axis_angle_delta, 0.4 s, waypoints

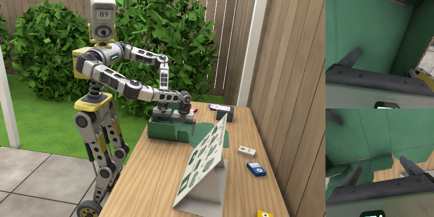R 571 -125 71, 0 0 -100, 100 7 0, 110. L 418 -5 16, 1 -14 -99, -100 -7 0, 104. Base. Camera 742 -1380 749, -21 90 -39, 97 25 5

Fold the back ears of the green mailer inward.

right position: 0.3 -0.1 -0.3; rotation: -0.34 -0.93 -0.10 0.3
left position: -0.2 0.1 -1.2; rotation: -0.10 0.98 -0.17 2.8; gripper: 10.4
base: 0.0 0.0 0.0
